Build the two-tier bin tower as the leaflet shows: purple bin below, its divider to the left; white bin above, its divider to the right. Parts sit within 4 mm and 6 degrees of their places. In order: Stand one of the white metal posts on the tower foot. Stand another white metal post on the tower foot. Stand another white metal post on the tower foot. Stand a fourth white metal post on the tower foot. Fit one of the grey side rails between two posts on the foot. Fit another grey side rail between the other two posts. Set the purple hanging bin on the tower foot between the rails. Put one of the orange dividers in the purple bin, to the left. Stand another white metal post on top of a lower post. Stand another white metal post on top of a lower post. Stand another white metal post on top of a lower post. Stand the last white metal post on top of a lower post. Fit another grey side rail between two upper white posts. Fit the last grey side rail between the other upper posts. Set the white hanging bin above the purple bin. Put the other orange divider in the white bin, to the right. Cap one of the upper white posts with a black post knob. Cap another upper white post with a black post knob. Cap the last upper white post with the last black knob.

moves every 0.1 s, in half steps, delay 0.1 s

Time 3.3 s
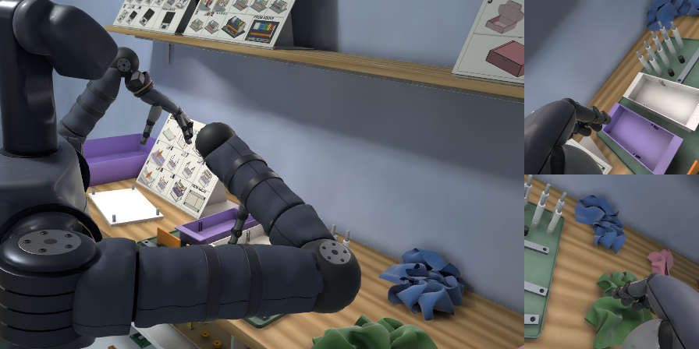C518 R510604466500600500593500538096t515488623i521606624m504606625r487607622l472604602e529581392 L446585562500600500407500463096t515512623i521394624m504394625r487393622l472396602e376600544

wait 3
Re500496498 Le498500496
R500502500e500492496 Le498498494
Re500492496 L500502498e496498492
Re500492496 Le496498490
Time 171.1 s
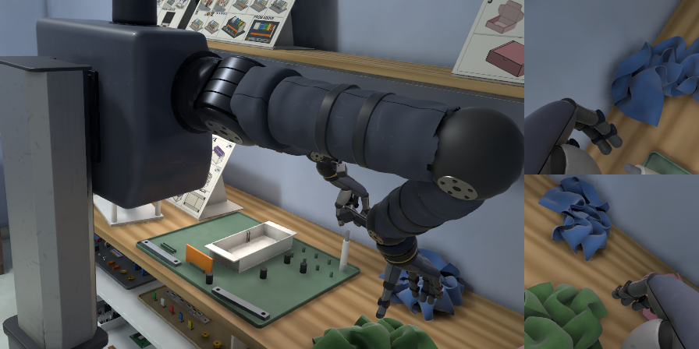C518 R578627453500600500578500563096t515488623i521606624m504606625r487607622l472604602e560532372 L570627547500600500404500472030t515476624i524431625m506430626r490460566l479461559e467564551

L498526500
L496554500
L496568500
L500564500
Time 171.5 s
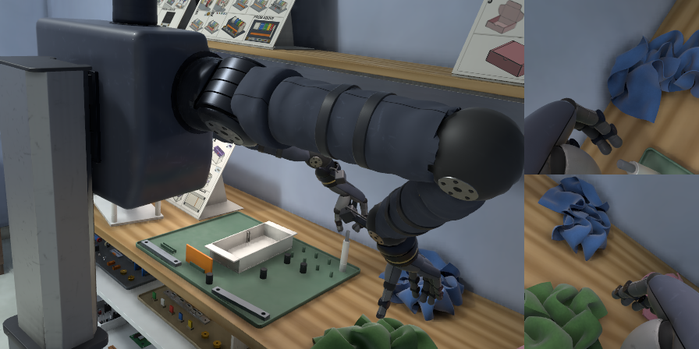C518 R579627453500600500578500563096t515488623i521606624m504606625r487607622l472604602e560532372 L569634547500600500404500472030t515476624i524431625m506430626r490460566l479461559e468568548

L500556500
L500544498502500500500
L498524500
L500506500500500500500
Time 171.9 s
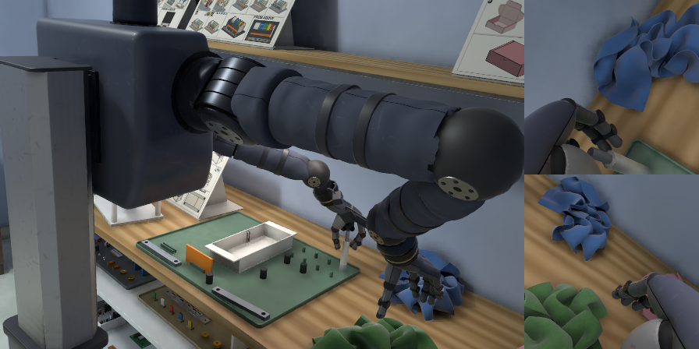C518 R579627453500600500578500563096t515488623i521606624m504606625r487607622l472604602e560532372 L569645547500600500404500472030t515476624i524431625m506430626r490460566l479461559e469572543

hold
hold
Lt500495500i500503501m500505500
Lt500488500i500511501m500512500
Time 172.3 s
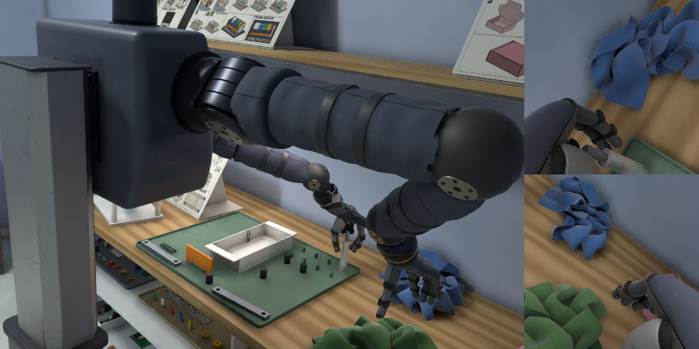C518 R579627453500600500578500563096t515488623i521606624m504606625r487607622l472604602e560532372 L569646547500600500404500472029t515475624i524431625m506431626r490460566l479461559e470572543

Lt500491500i500509500m500509500
Lt501491498i500505498m500505498r500500499
Lt502483494i499507497m499508496r500500497l501500498
Lt502482494i499508497
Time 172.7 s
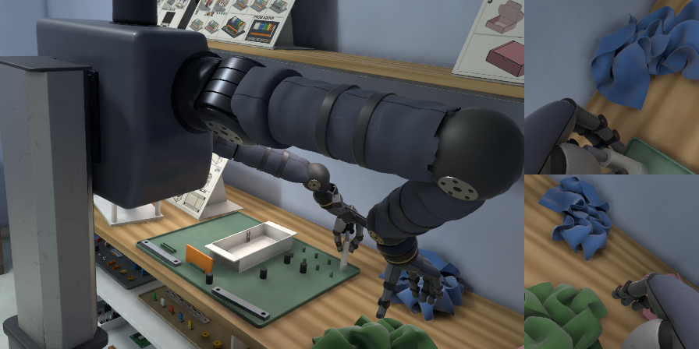C518 R579627453500600500578500563096t515488623i521606624m504606625r487607622l472604602e560532372 L569646547500600500404500472011t516465624i524439625m506440625r490460565l479461559e470572543

Lt502480493i498511497m499511496r500500497l501500497
Lt502479492i498512496r500500497
Lm500511495l501500497
Lt501481492i498511496m500510495r500500497
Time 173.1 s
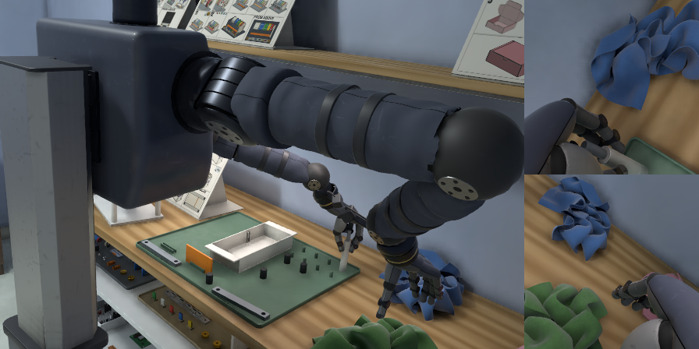C518 R579627453500600500578500563096t515488623i521606624m504606625r487607622l472604602e560532372 L569646547500600500404500472009t516464624i524440625m505441625r490460561l479461555e470572543

L500494500t501483494i498510497m500509496l500500498
L500470500t500484494i498509497m500508496r500499497l500500498e496482520
L494444502500496500500t500485495l500499498
L466438514500490500500r500499498
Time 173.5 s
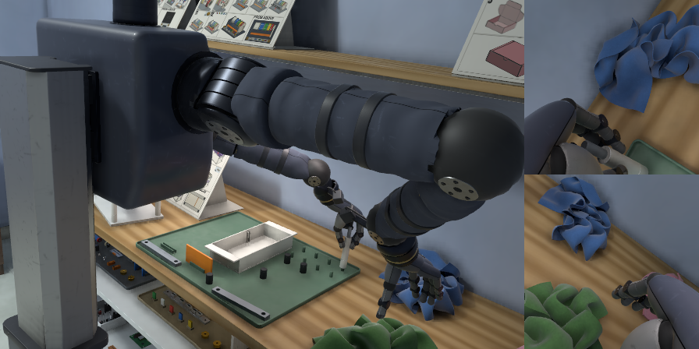C518 R579627453500600500578500563096t515488623i521606624m504606625r487607622l472604602e560532372 L569639547500600500404500471009t515464624i524440625m506441625r490459558l479461553e468569547

L436444531500482500500i498508497m500508497r500499498
L414460543500478498500t500485495m500507497l500499499
L404474547500478498500t500486495e413496567
L400484547500478500500r499499499l500499499e413496557
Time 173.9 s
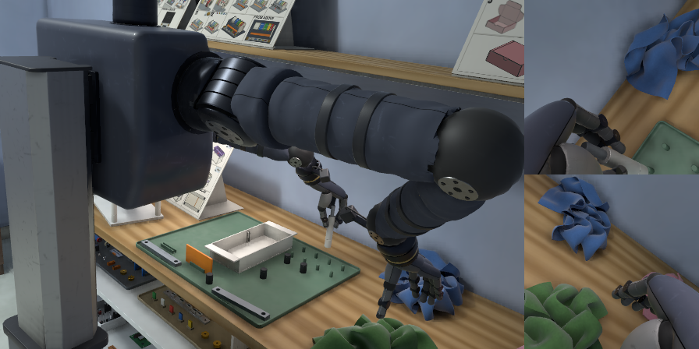C518 R578627453500600500578500563096t515488623i521606624m504606625r487607622l472604602e560532372 L552630555502600501410502457009t515464624i524440625m506440625r490458557l479459551e452568562

L402484547500478500500e412496547
L402484545500478502500i498507498r500499499l500499500e412498539
L400482547500478502500e412492535
L400484547500478500500e410488531
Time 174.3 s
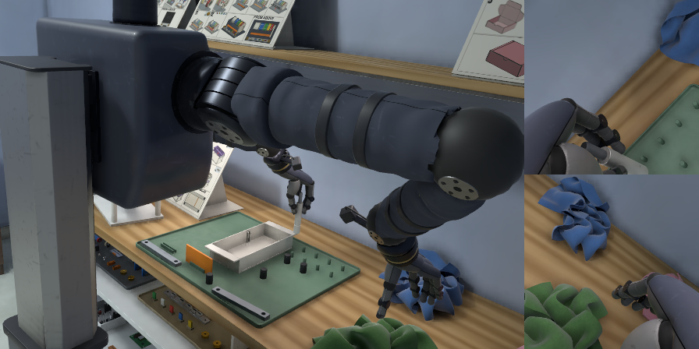C518 R579627453500600500578500563096t515488623i521606624m504606625r487607622l472604602e560532372 L531626565502600502418502442009t515464624i524440625m506440625r490457556l478458551e432567571

L400484549500478500500
L400486547500478500500
L400484547500478500500
L402482547500478500500e412478509
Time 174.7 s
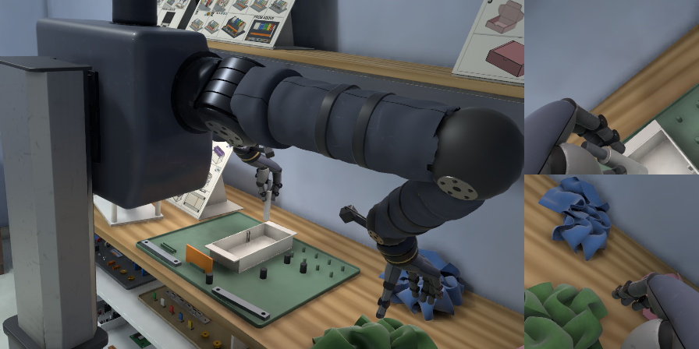C518 R578627453500600500578500563096t515488623i521606624m504606625r487607622l472604602e560532372 L510622576503600502429504430009t515464624i524440625m506440625r490457556l478458551e412564575

L402482547500478502500e414474505
L402482547500478502500e414474499
L402484547500478500500e414474493
L402482547500478500500e416470489
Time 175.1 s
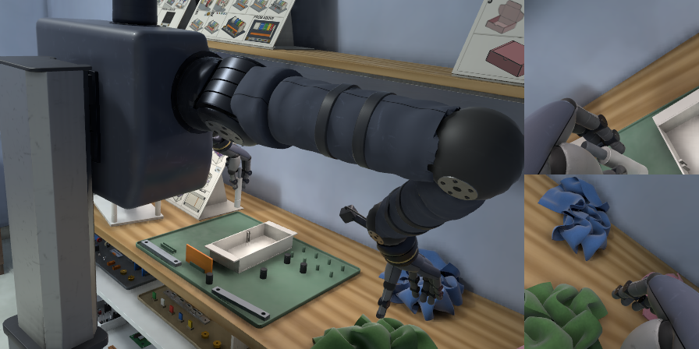C518 R579627453500600500578500563096t515488623i521606624m504606625r487607622l472604602e560532372 L488619586502600503442504419009t515464624i524440625m506440625r490457556l478458551e393558575

L402482547502478500500e416466485
L402482545502478500500e422464481
L402482545500478500500e426462477
L402482547500478500500e428460473
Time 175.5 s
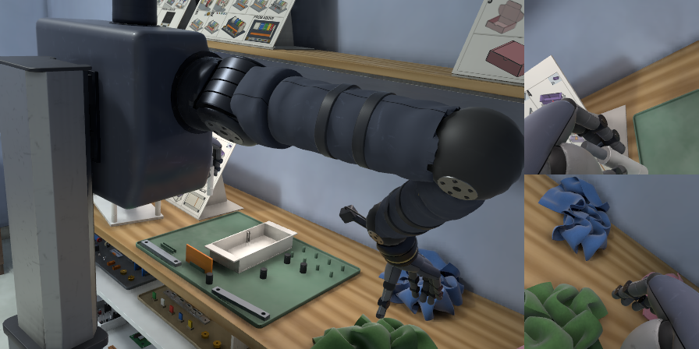C518 R578627453500600500578500563096t515488623i521606624m504606625r487607622l472604602e560532372 L467615596502600504456505410009t515464624i524440625m506440625r490457556l478458551e375551571

L404482547502478500500
L404482547502478500500
L402482547500478500500
L402482547500478502500
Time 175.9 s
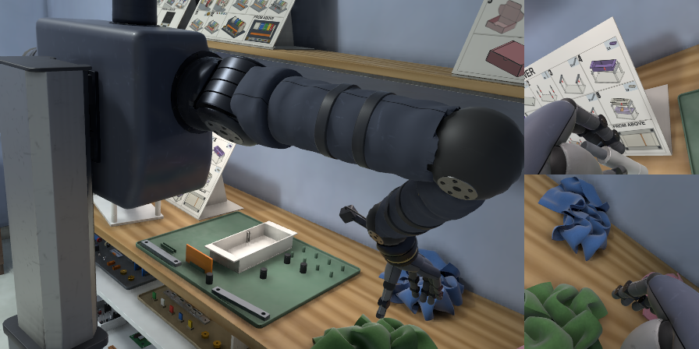C518 R578627453500600500578500563096t515488623i521606624m504606625r487607622l472604602e560532372 L446611606502600505472506404009t515464624i524440625m506440625r490457556l478458551e361542564

L408484543502478502500
L430498533502484500500
L452512522500488500500t500487495
L478512512
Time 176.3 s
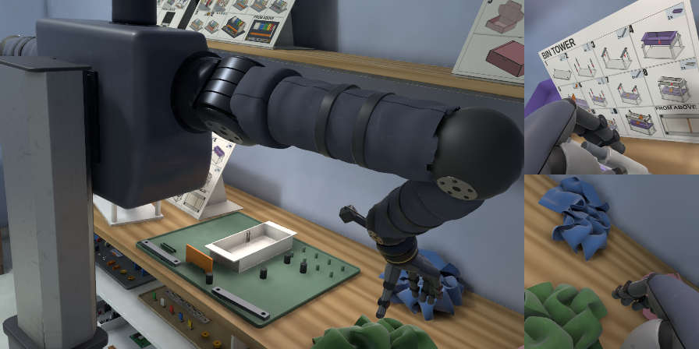C518 R578627453500600500578500563096t515488623i521606624m504606625r487607622l472604602e560532372 L430610614501600506484506401009t515464624i524440625m506440625r490457556l478458551e354537558

L494504504
hold
Lt500485495i499509497
Lt500484495m500508497
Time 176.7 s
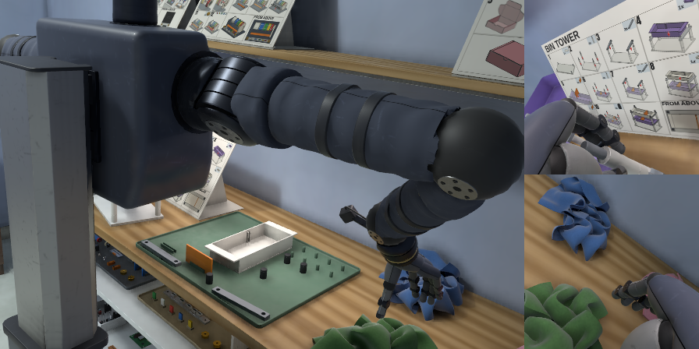C518 R579627453500600500578500563096t515488623i521606624m504606625r487607622l472604602e560532372 L429611614501600506485506401009t515464624i524440625m506440625r490457556l478458551e354537558

L502504500i498509497
L502510500t500485495i498508497
L502512498498500498500
L502510498t500487496i498507498m501507497
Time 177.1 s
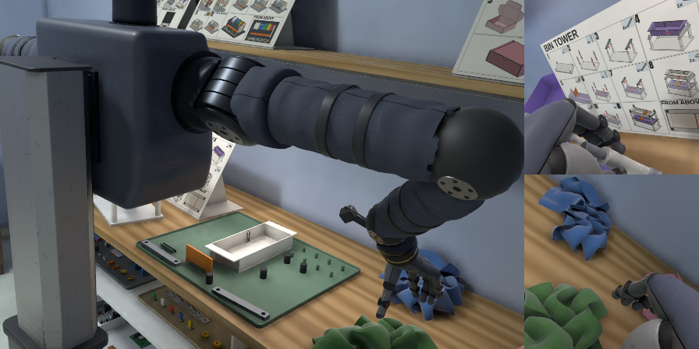C518 R578627453500600500578500563096t515488623i521606624m504606625r487607622l472604602e560532372 L430612614501600505485506401009t514464624i524440625m506440625r490457556l478458551e354537558

L502510498t500488496
L500512498m500506497
L500512500t500488496i499506498
L500512500t500489496m500505497
